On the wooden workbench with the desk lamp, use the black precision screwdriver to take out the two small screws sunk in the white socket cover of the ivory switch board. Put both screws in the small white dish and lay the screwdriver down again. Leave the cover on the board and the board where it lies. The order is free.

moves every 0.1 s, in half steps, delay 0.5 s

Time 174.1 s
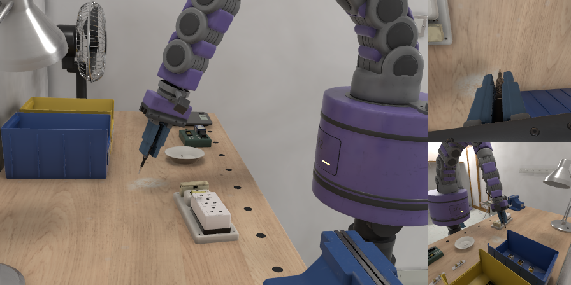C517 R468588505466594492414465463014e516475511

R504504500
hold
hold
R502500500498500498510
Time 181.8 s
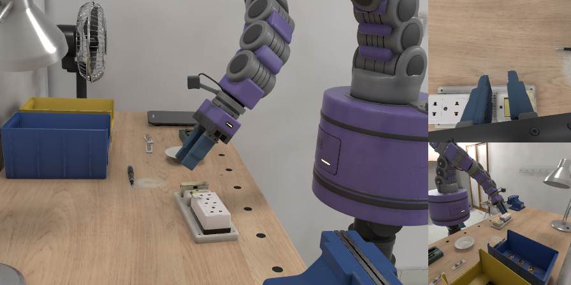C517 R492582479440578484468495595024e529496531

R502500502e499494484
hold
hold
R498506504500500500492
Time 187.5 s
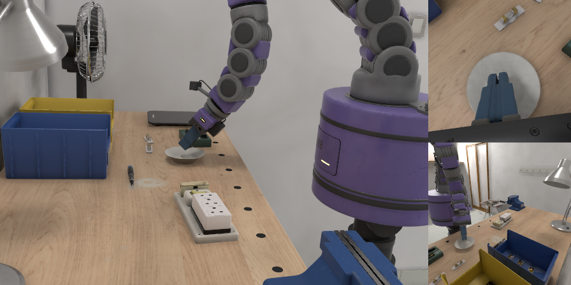C517 R486598563443579524539500592002e521491560

R500498496
hold
R502496496
hold
hold
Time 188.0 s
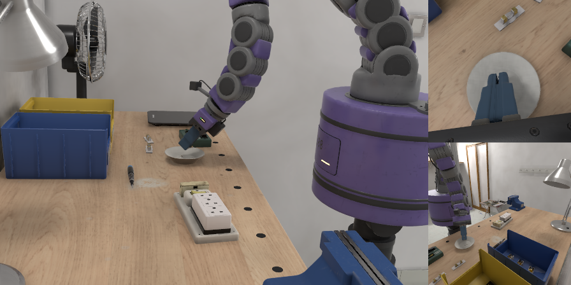C517 R486598563443579523539500592002e522491562

R504508504
R506518506
R506522508
R504520506
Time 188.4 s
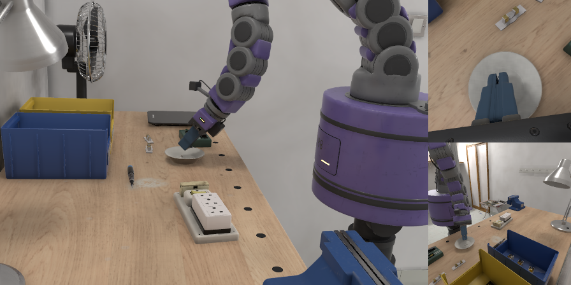C517 R486598562443579523539500592002e522491562

R502514504
R502510502500500500515
Re514520535
hold
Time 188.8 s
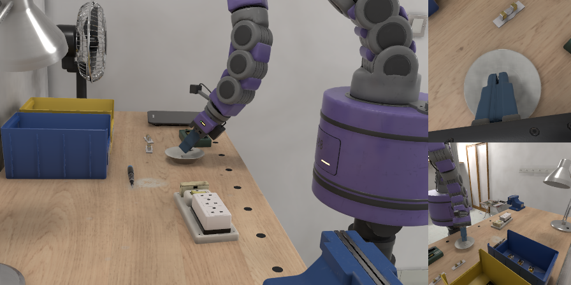C517 R487602564443579523539500592002e521495564

hold
R502498498
hold
hold
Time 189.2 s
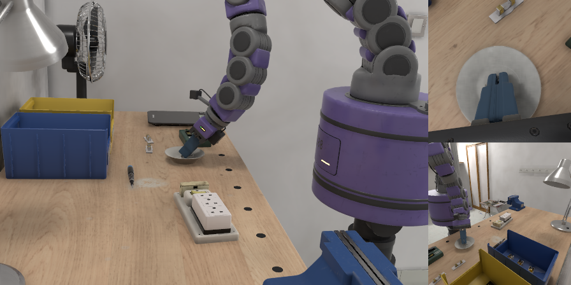C517 R486604564443579523538500592012e522499568

R504488500
R504476500
R502458498500498500500
R500446496500494498540
R498440496498492498540
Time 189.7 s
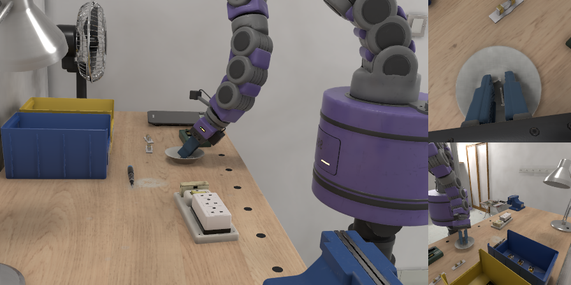C517 R486604564443579523538500592017e522499570

R498444496498492498540
R500446498498492498540e489422403
R500446500500490498500e488422395
R504436500500488494500e512420433
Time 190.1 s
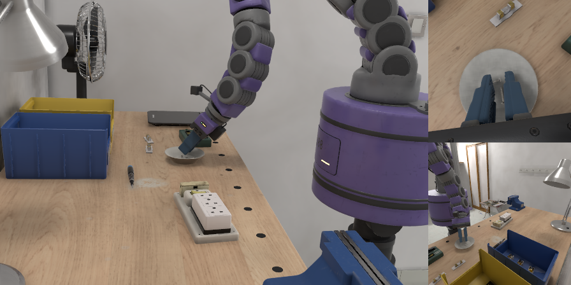C517 R487598564443579522537500593017e525491569

R504426500500488492500e538422494
R502436498498488494500e539440520
R498454500498492498500e531460524
R500476500498496498500e515480517
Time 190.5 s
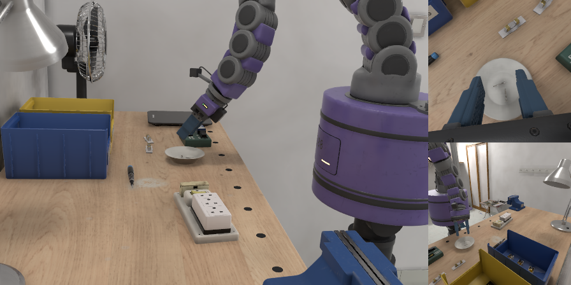C517 R487587563443580518532501595053e526477559

hold
hold
hold
hold
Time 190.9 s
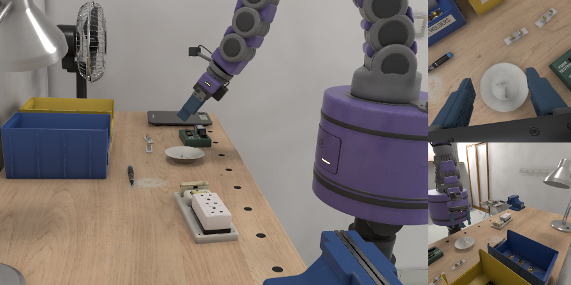C517 R487574563445582513523500597070e534463560

hold
hold
hold
hold
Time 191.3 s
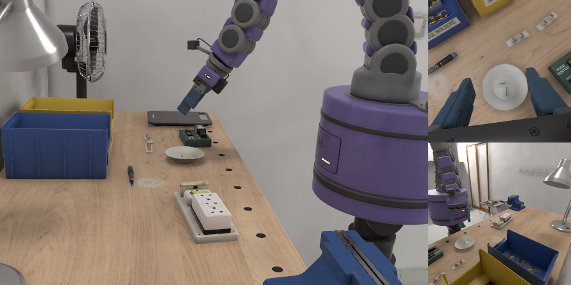C517 R487572564445583512522500597070e535463561

hold
hold
hold
hold
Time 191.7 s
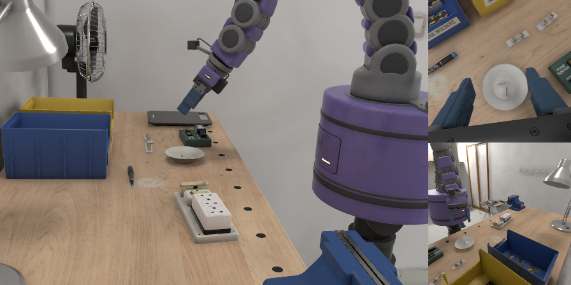C517 R487572563445583512522500597070e535463561

hold
hold
hold
hold
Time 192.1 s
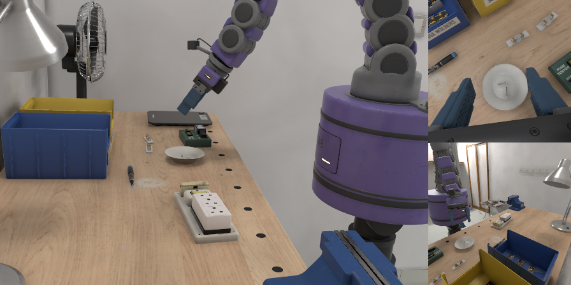C517 R487572563445583512522500597070e535463561

done
